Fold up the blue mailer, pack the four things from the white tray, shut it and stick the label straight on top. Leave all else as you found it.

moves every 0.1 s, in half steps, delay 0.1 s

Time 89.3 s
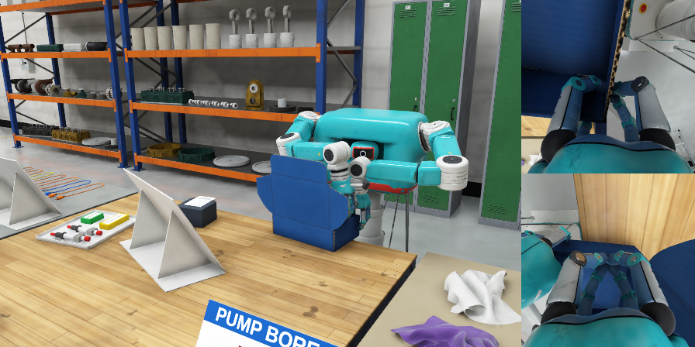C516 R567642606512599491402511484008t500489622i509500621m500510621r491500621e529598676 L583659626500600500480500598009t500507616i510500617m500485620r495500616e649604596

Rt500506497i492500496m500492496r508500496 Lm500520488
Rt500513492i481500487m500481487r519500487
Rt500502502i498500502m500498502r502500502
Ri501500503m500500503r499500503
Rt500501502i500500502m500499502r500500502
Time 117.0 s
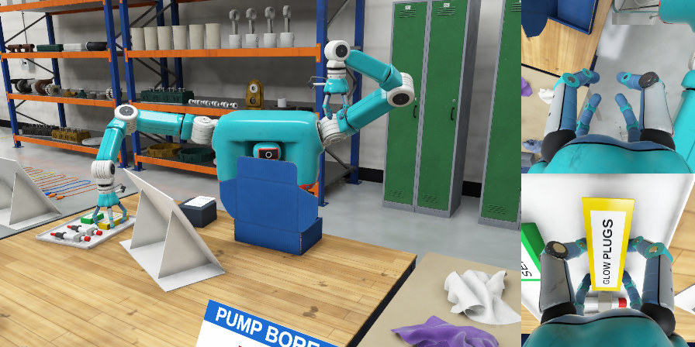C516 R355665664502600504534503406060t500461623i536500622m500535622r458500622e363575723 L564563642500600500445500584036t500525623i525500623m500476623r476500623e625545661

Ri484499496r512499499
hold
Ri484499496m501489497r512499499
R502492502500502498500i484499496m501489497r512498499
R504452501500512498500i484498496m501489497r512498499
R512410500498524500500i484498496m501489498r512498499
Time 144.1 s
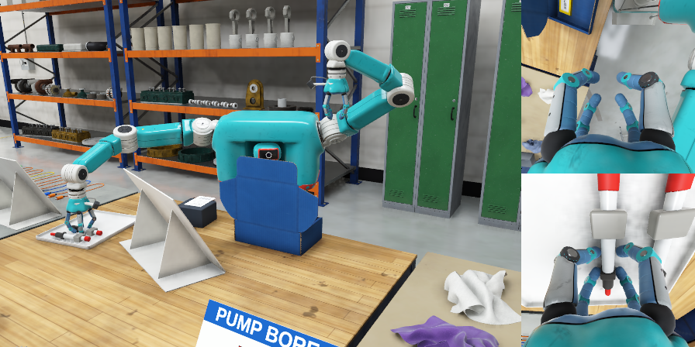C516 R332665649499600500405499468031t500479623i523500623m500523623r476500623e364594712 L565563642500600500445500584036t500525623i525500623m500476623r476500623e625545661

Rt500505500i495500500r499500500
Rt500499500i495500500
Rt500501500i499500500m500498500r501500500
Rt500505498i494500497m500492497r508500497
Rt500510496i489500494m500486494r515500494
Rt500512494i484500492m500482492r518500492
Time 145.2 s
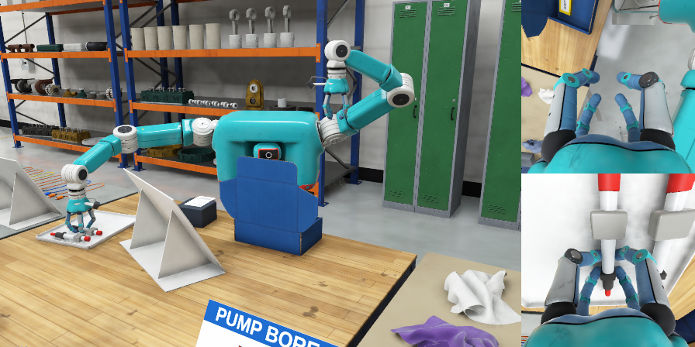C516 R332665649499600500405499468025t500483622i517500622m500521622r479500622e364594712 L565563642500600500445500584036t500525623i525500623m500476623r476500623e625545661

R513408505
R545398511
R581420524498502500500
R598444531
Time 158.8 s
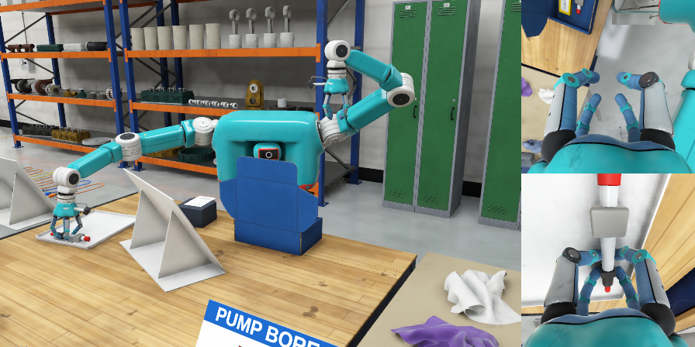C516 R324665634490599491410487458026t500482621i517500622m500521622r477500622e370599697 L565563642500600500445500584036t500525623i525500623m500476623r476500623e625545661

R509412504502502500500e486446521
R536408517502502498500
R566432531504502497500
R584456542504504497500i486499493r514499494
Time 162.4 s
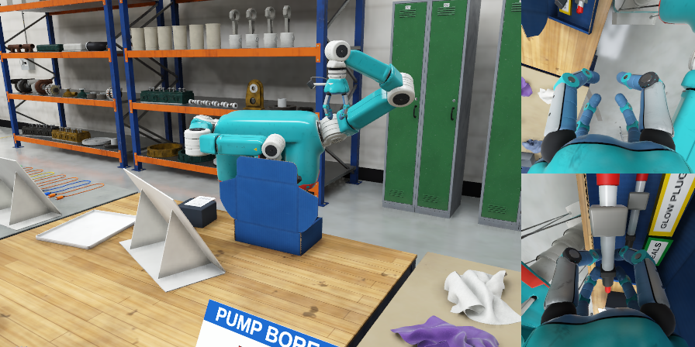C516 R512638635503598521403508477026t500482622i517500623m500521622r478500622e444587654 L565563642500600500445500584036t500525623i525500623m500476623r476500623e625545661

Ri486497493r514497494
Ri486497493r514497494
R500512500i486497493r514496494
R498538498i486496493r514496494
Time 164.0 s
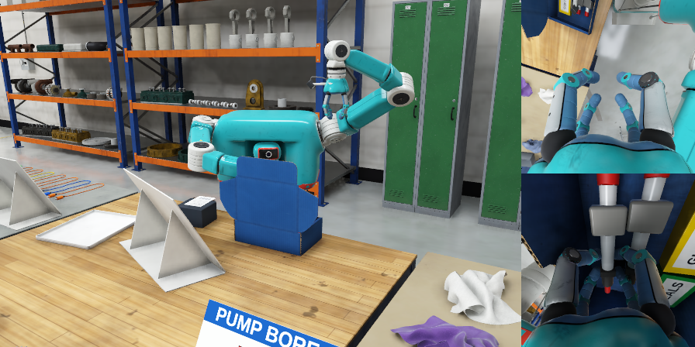C516 R512664635504598520403508476028t500480622i518500623m500521622r476500622e446601655 L564563642500600500445500584036t500525623i525500623m500476623r476500623e625545661

Rt500497500i504500500m500505501r497500500
Rt500494500i510500500m500508501r495500500
Rt500492501i512500500m500510502r495500500
Rt500492501i513500501m500511502
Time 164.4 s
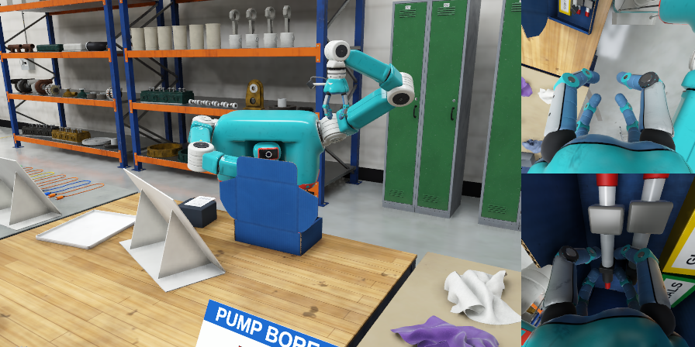C516 R512664635504598519403509476038t500475622i522500622m500527622r471500623e445601655 L564563642500600500445500584036t500525623i525500623m500476623r476500623e625545661

Rt500493501i512500501r499500500
Ri510500501m500500501r502500500
Rm500496500
hold
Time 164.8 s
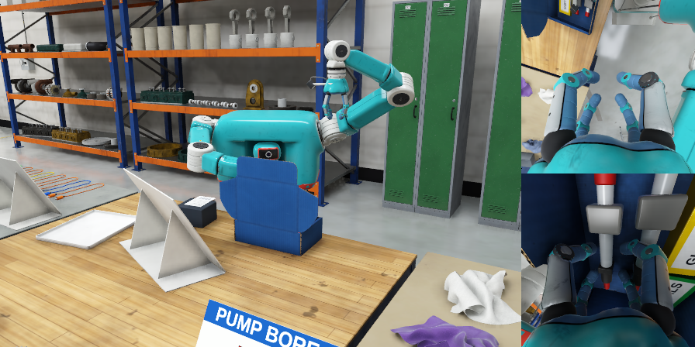C516 R512664635504598520403509476049t500470623i531500623m500532624r470500623e445601655 L564563642500600500445500584036t500525623i525500623m500476623r476500623e625545661

Ri503500500
Rt500500501i502500501
Ri501500501
R500486500t500501500i500500501
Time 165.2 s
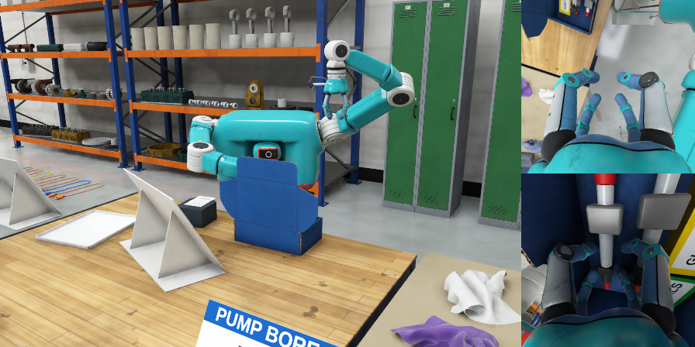C516 R512664635504598520403509477046t500469624i533500623m500528623r471500623e445601655 L564563642500600500445500584036t500525623i525500623m500476623r476500623e625545661

R497468496i499500501
R497448496t500502499i496500500
R498436498
R498430498i496500499
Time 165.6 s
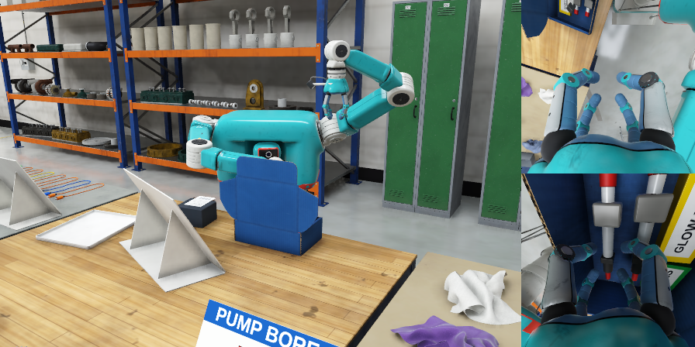C516 R512656634504598520403509476045t500471623i531500624m500528623r471500623e445598654 L564563642500600500445500584036t500525623i525500623m500476623r476500623e625545661

R498430498
R500430498
R498430498e502456498
R482440522
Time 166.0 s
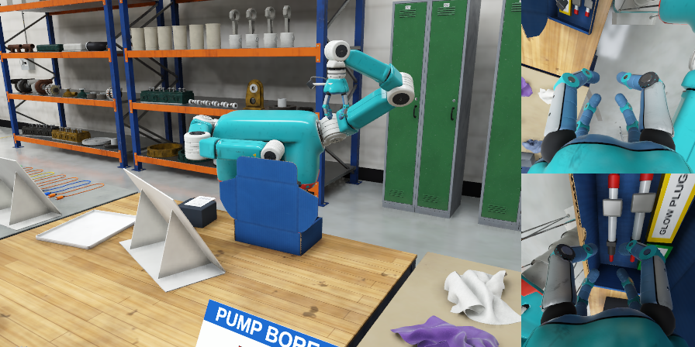C516 R512641634504598520403509476044t500471623i529500623m500528623r471500623e444590654 L564563642500600500445500584036t500525623i525500623m500476623r476500623e625545661

R459452557
R443460579
R440464584
R456474562
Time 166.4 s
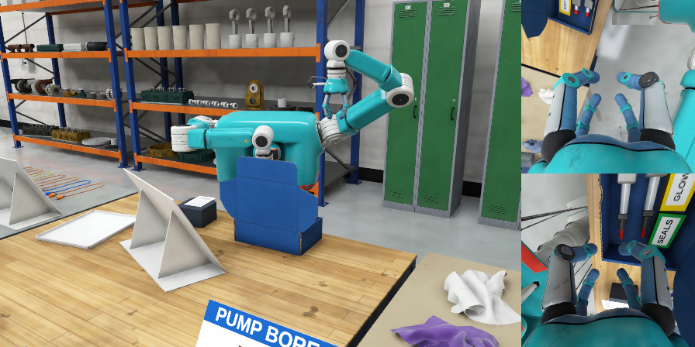C516 R502631646504598519403509476044t500471623i528500623m500528623r471500623e432583654 L564563642500600500445500584036t500525623i525500623m500476623r476500623e625546661

R481488528
R497496507
hold
R500498502
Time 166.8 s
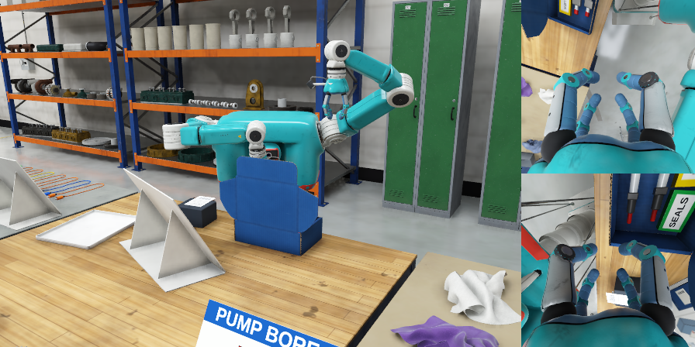C516 R498629652504598519403509476044t500471623i528500623m500528623r471500623e425581655 L564563642500600500445500584036t500525623i525500623m500476623r476500623e625546661

B500500498
B500500493
B500500484
B500500475
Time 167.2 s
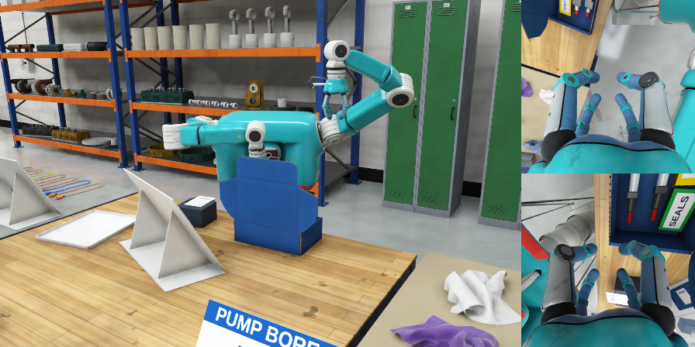C516 R497629652504598520403509477044t500471623i528500623m500528623r471500623e425581656 L564563641500600500446500584036t500525623i525500623m500476623r476500623e624546660

B500499469
L498498500 B500498462
B500497456
R498498500 B500495449
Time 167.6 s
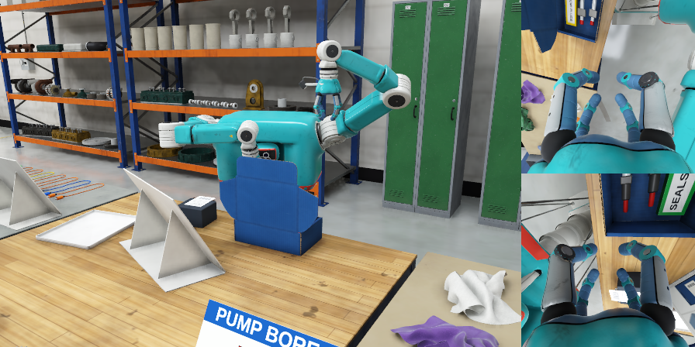C516 R491629653506598519401509487044t500471623i528500623m500528623r471500623e420581663 L555563636500600500455500589036t500525623i525500623m500476623r476500623e619545650

B500494444
B500492440
R500498500500502500500 B500490435
L498498500 B499488432
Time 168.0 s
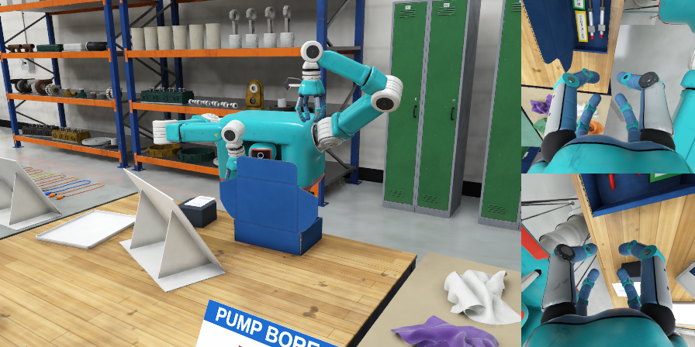C516 R479629657510598518401509505044t500471623i528500623m500528623r471500623e411581678 L540563628500600500471500596036t500525623i525500623m500476623r476500623e605545632

B499486429
R500498502 B499483426
B499481424
B499478423
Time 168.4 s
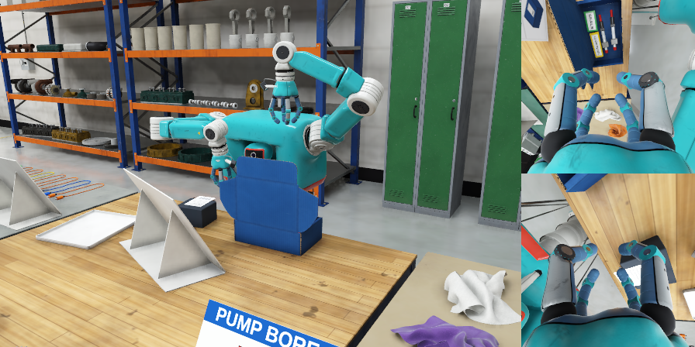C516 R465629664513598515404509528044t500471623i528500623m500528623r471500623e404581700 L517563622500600500494500600036t500525623i525500623m500476623r476500623e582545611

B499475422
B500473422
B501470419
R498498500 B502468419
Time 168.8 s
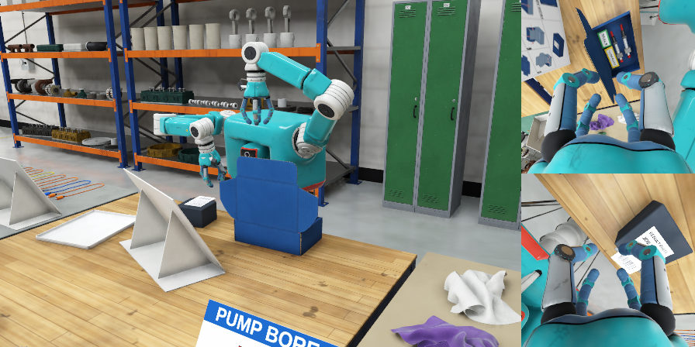C516 R453629675516598511414509550044t500471623i528500623m500528623r471500623e402581724 L494563622500600500517500598036t500525623i525500623m500476623r476500623e555545596

R498498502 L498498502 B504465421
B506463429
B506461444
B505458454
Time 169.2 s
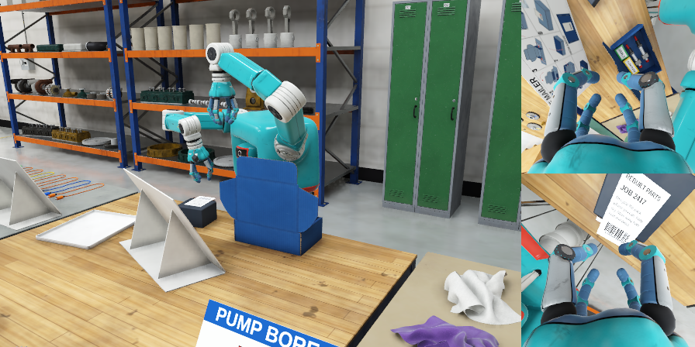C516 R441629691519598506430509571044t500471623i528500623m500528623r471500623e406582752 L466563629500600500543500590036t500525623i525500623m500476623r476500623e518545587

L508496498 B504456455
B504454461
R498498500 B504452465
B503451472
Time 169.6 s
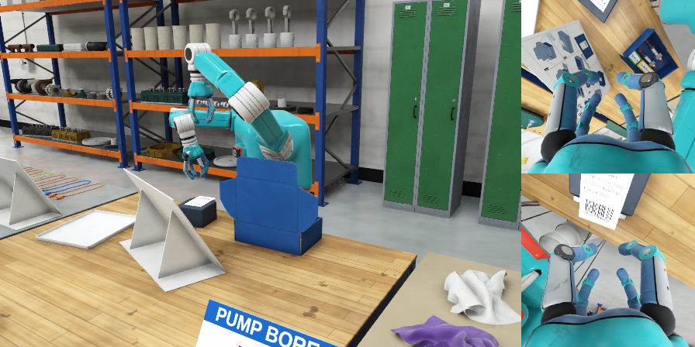C516 R435629702520598503444509583044t500471623i528500623m500528623r471500623e411582769 L449563636500600500559500581036t500525623i525500623m500476623r476500623e492545586

B503449482
L506496499 B502448482
B501446490
B501445495
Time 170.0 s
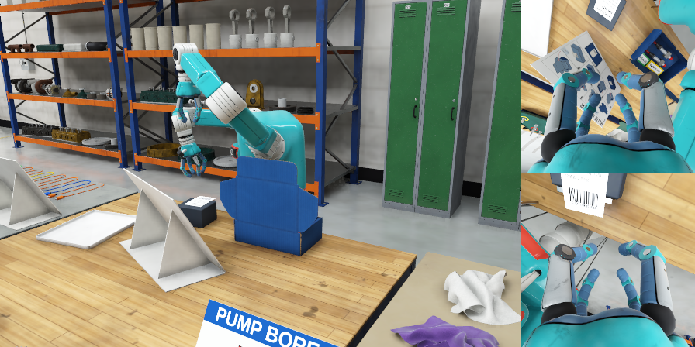C516 R432629707520598501452509587044t500471623i528500623m500528623r471500623e416581778 L440563641500600500566500575036t500525623i525500623m500476623r476500623e475545588

B500445493
R500498502500498500500 L502498502 B498444503
B490444505
B476447484
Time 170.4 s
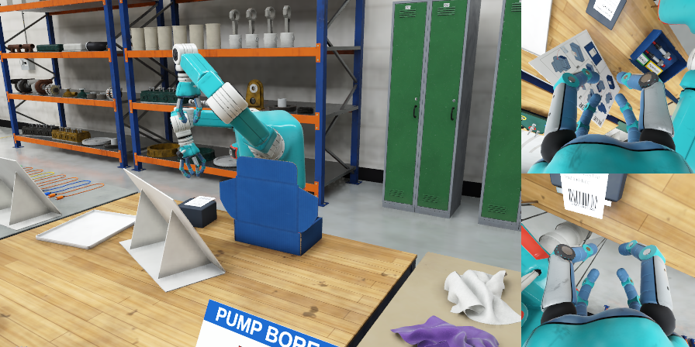C516 R432630705521598502449509585044t500471623i528500623m500528623r471500623e415582777 L442563639501600500564500577036t500525623i525500623m500476623r476500623e477545587

B464449475
B454450476
L502498500 B446452476
B441453477
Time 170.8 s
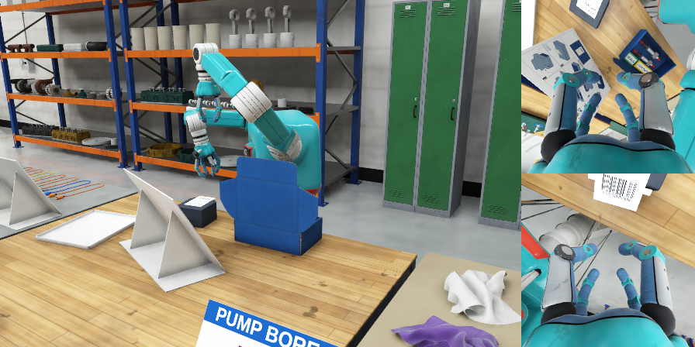C516 R450629707520598502448509585044t500471623i528500623m500528623r471500623e428581777 L460563640500600500563500577036t500525623i525500623m500476623r476500623e494545588

B438454478
B437455479
B439456479
B445457479
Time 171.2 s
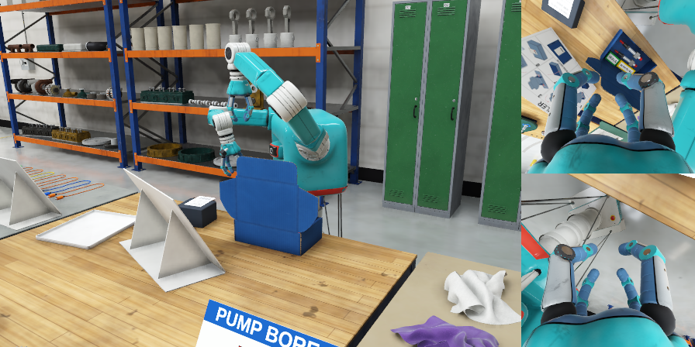C516 R476629709520598502448509585044t500471623i528500623m500528623r471500623e454581779 L487563643500600500563500578036t500525623i525500623m500476623r476500623e520545591

B454457479
B464458479
B476458479
B489458480
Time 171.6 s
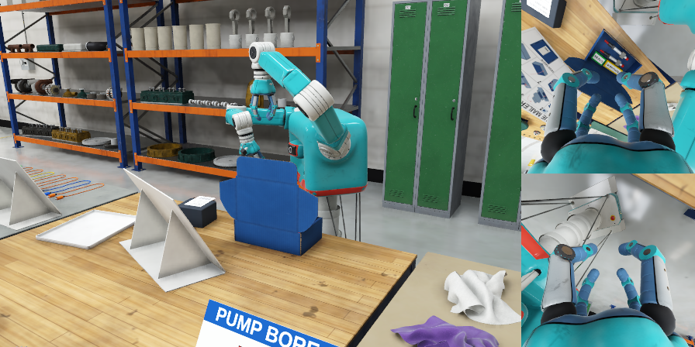C516 R494629711520598502448509585044t500471623i528500623m500528623r471500623e473581781 L504563645500600500563500578036t500525623i525500623m500476623r476500623e539545593

B496458484
B498458502
R504498497 L505498497 B499458521
B499459532
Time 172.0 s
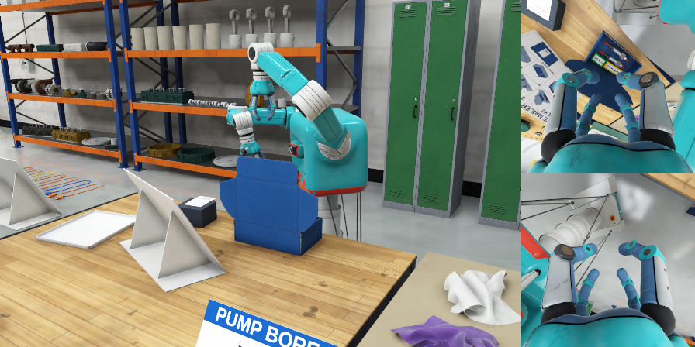C516 R494630712520598502448509585044t500471623i528500623m500528623r471500623e476582783 L504564646501600500563500577036t500525623i525500623m500476623r476500623e539545594

B498460544
R498498498 B498461551
L502498498 B498463551
B498465557
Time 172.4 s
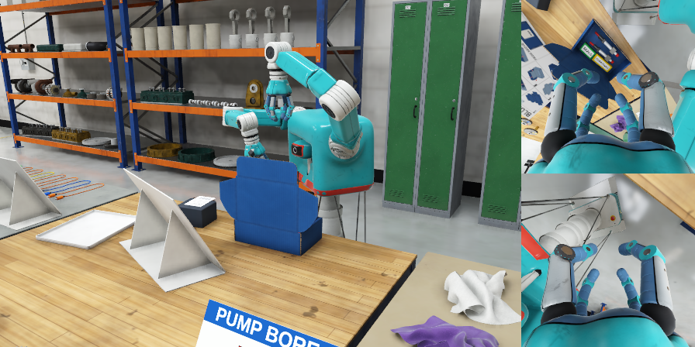C516 R498629702519598505437509577044t500471623i528500623m500528623r471500623e470582771 L518563638500600500552500586036t500525623i525500623m500476623r476500623e558546592

R502498502 L502496500 B499467563
B499469567
L500498500 B500471574
R502498500 B500474575
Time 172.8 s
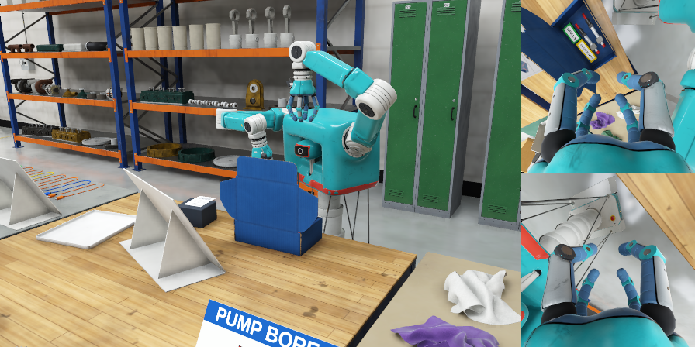C516 R506629690518598509422509562044t500471623i528500623m500528623r471500623e465581752 L539563631500600500532500595036t500525623i525500623m500476623r476500623e587546594

B500476576
R502498500 L502498500 B501479575
B502482572
B503483575
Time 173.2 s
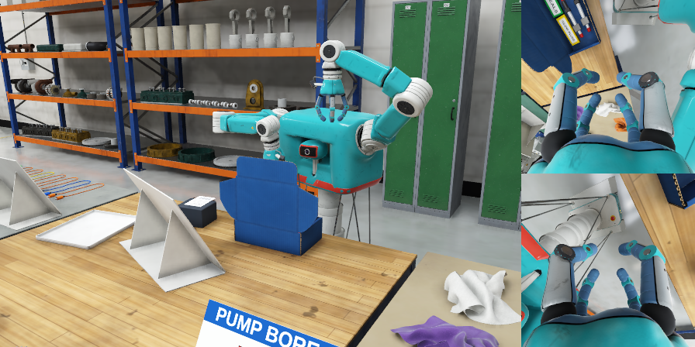C516 R517629678516598513410509543044t500471623i528500623m500528623r471500623e462582730 L562563628500600500511500599036t500525623i525500623m500476623r476500623e617546603

B503485572
B503488564
B503490554
B504491550
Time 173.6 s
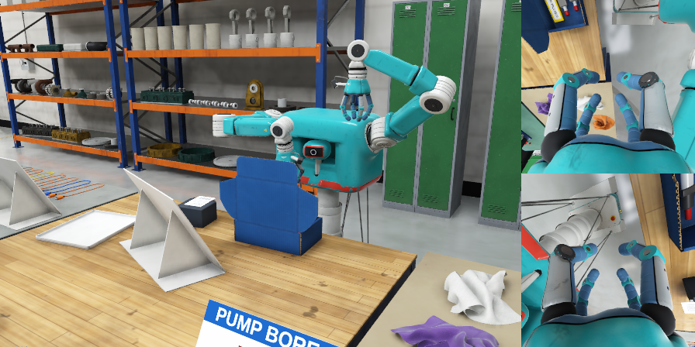C516 R528629670513598515403509525044t500471623i528500623m500528623r471500623e464582709 L581563630500600500491500600036t500525623i525500623m500476623r476500623e641546617

B504493543
B503494534
B502495523
B502496512
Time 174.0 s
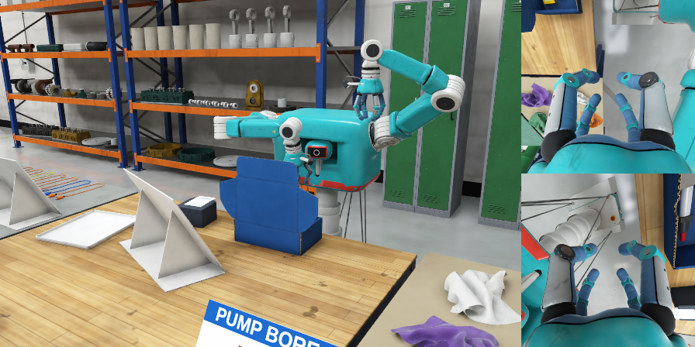C516 R533629665511598517401509514044t500471623i528500623m500528623r471500623e467582696 L591563632500600500480500598036t500525623i525500623m500476623r476500623e654546626

R500496502 L500498502
hold
hold
L500496502
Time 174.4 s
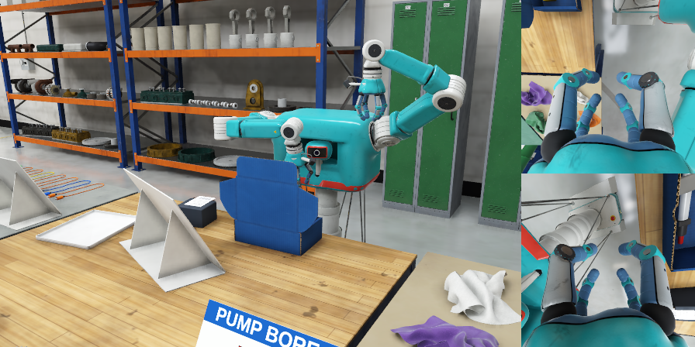C516 R534629665511598517401509512044t500471623i528500623m500528623r471500623e467581694 L592563632500600500479500598036t500525623i525500623m500476623r476500623e655546628

hold
hold
hold
R494498499498498498500t500499500i501500500m500501500r499500500 L497502496503498504500t500501500i501500500m500498500r498500500 B500500500
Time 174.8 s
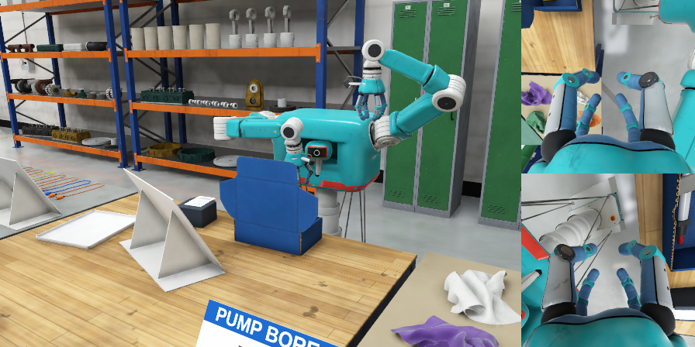C516 R534629665511598517401509512044t500471623i528500623m500528623r471500623e467581694 L592563631500600500479500598036t500525623i525500623m500476623r476500623e655546628

R451508492488494490500t500491500i510500500m500510500r491500500 L470522472517488521500t500510500i510500500m500490500r490500500
R405518483478488482500t500482500i518500500m500518500r482500500 L442546445532476538500t500518500i518500500m500482500r482500500
R382526481474486481500t500476500i525500500m500525500r476500500 L427556431542472545500t500524500i525500500m500475500r475500500
R382526481472486481500t500474500i528500500m500528500r473500500 L428558429546472544500t500518500m500480500
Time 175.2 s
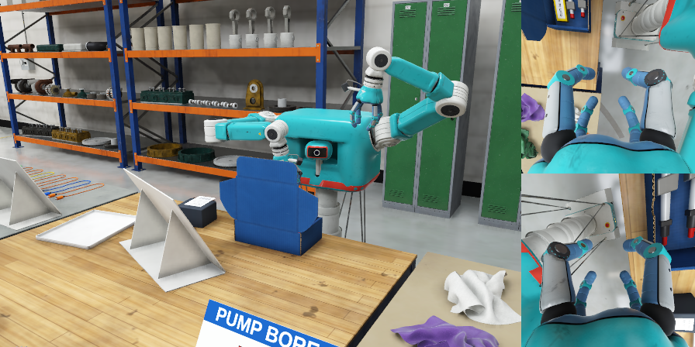C516 R520632662519598507402519505067t500459623i539500623m500539624r460500623e457585701 L583570623480597516469478593060t500538623i536500623m500464623r464500624e657550625

R384524481470486482500t500473500i528500500m500529500r472500500 L431558431548474543500e501546477
R383522479470486482500t500482500i521500499m500521499r479500499 L429558431549474541500t500504500
R381520477470486484500t500491500r488500499 L427558431551476539500
R387522474471486486500t500497499m500503499 L427560431555478538500
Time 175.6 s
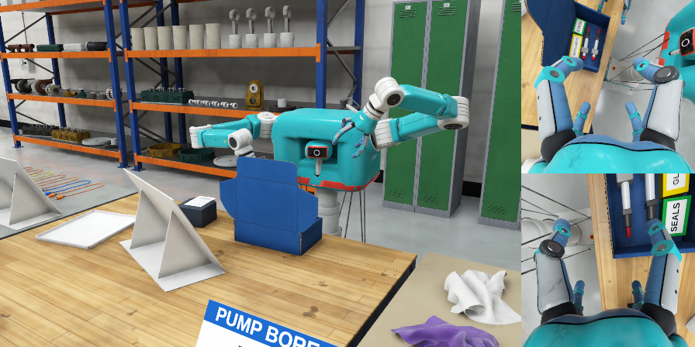C516 R495638657533594489406532489126t500429624i571500623m500571624r430500623e440594721 L566583608447574542466437570090t500552623i551500623m500449623r449500623e657561620

R413544473469486486500t500498499 L427560431557482537500
R443566473469488486500 L424558436556484535500
R472560483480494492500t500499500 L413550455558488533500
R493542495 L411536473555490532500e421582475
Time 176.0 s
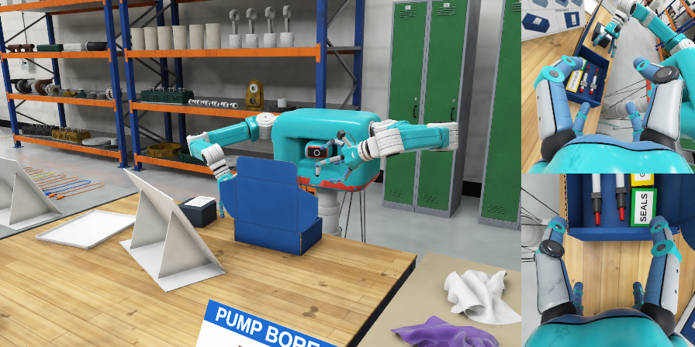C516 R478649650545585473412538472126t500427623i573500623m500572623r427500623e435605734 L548595594426535558481407532090t500552623i552500623m500448623r448500623e646578611

R502534502 L445518489535494519500
R502530502 L482502500
R502516502
Rt500502501i498500501
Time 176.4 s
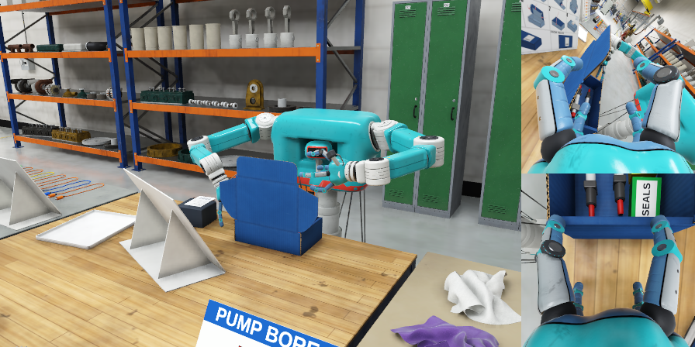C516 R477655650546584471412538471126t500425622i575500622m500572623r427500623e436610736 L538598592421513560492401511090t500552623i552500623m500448623r448500623e634589608

Rt500504501
hold
Rt500505502i496500502 L502496502
Rt500505502
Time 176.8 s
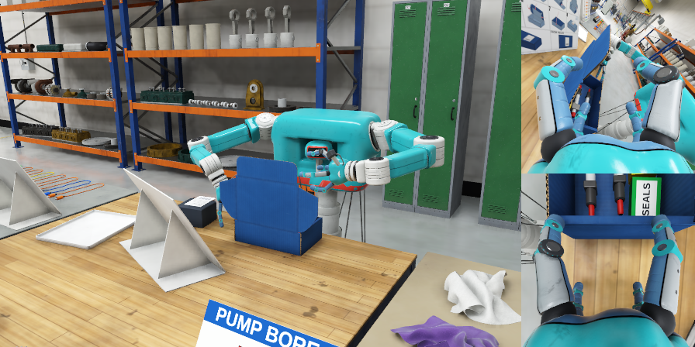C516 R477655650546584471412538471126t500425622i575500622m500572623r427500623e436611736 L538598592421513560492401511090t500552623i552500623m500448623r448500623e634589608

Rt500506503i495500502 L500496500
hold
Rt500507503i494500502 L500496502
Rt500507503
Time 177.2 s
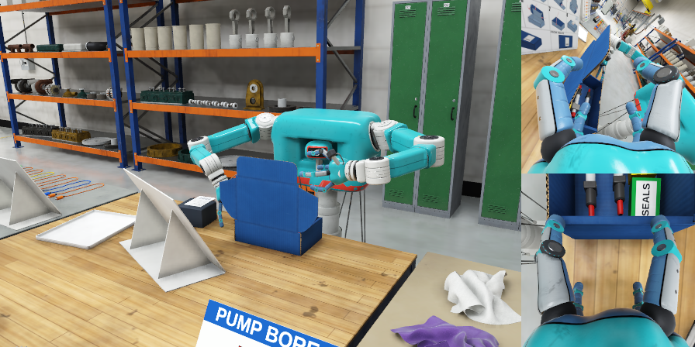C516 R477655650546584470412539471126t500425622i574500623m500572623r427500623e436611736 L538598592421513560492401511090t500552623i552500623m500448623r448500623e634589608

Rt500508503 L500496500
Ri494500502
R505510503t500508503 L487498509
R506516501 L466498523
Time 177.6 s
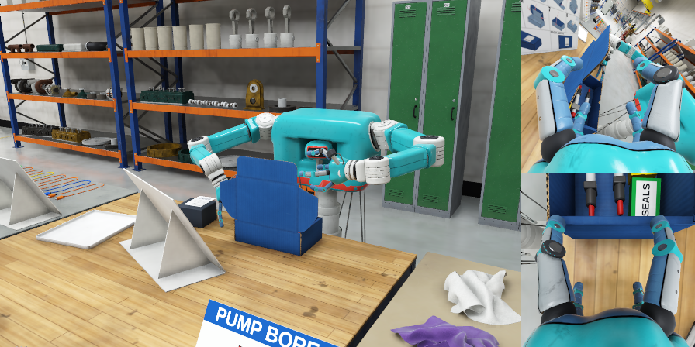C516 R477655650547583471412539471126t500425623i574500622m500572623r427500623e436611736 L538597592421513560492401511090t500552623i552500623m500448623r448500623e634589608

R506518501t500509503i494500503 L448498533
L444498534
Rt500510503i493500503 L459504531487500509500
Rt500511504i492500503 L484512522466500523500
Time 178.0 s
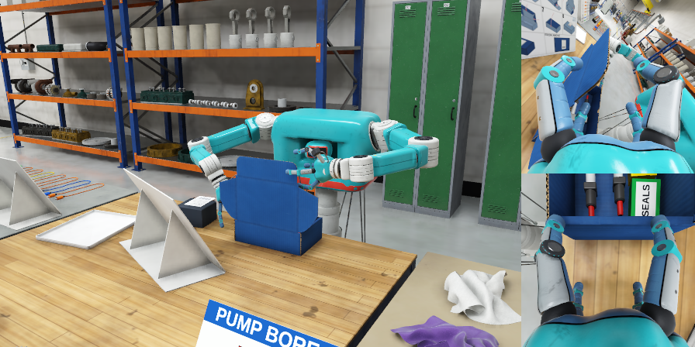C516 R478656650547583470413539471126t500425622i574500622m500572623r427500623e436611736 L527598599421513560492401512090t500552623i552500623m500448623r448500623e630590607

L503518516451500530500
Rt500512504i492500503 L509518513445500532500e529512502
Ri492500503 L511520516444500534500e536514505
Rt500513504i491500503 L514524520442500534500e542522508
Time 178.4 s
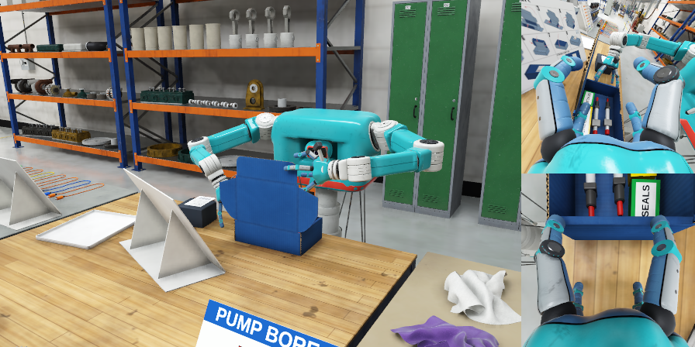C516 R478656650548583470413539471126t500425622i574500623m500572623r427500623e436611736 L527602603417517554517416552090t500552623i553500623m500448623r448500623e636594608

Re502494489 L515528522442500534500e540528508
L514530520444502534500
Rt500513504 L509532516447500531500i494500501m500496500
Rt500513504i491500504 L504534511451494528500i491500501m500493500
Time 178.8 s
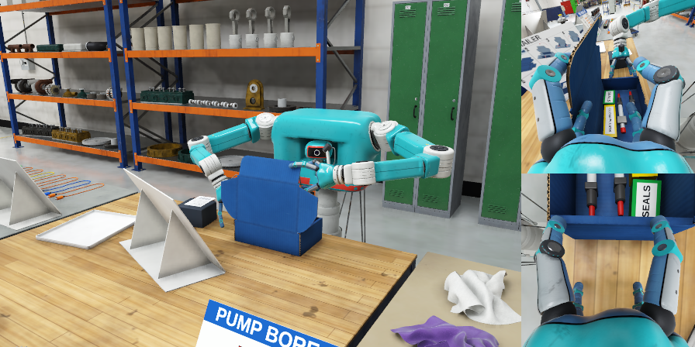C516 R478656650547583470413539471126t500429624i575500622m500572623r427500623e436611736 L530608607413517547531446578085t500552623i559500622m500453623r448500623e643599609

Rt500501501i488500505 L504536509456492523500i490500501m500492499
Rt500492498i486500505 L501538506463490518500i488500501m500491499
Rt500490497i485500506 L498542502478488511500i487500501m500489499
Ri484500506 L496546503496488501500i486500502m500488499
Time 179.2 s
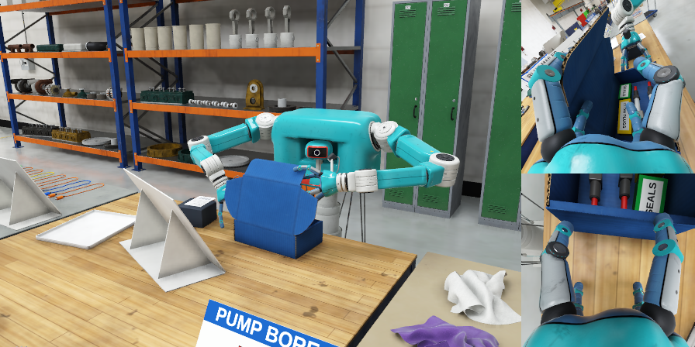C516 R478656650545583469412537471126t500432625i577500621m500572623r427500623e436611736 L531616608407515535531477592086t500552623i559500622m500453624r448500623e649607612

Ri483500506 L496542503520490490500i485500502m500489499
Ri482500506 L499536504549494478500i484500501m500490498e493490495
Ri481500506 L496526503571496469500i483500501e486476491
Ri481500506 L494514499585498464500i484500501e479472488
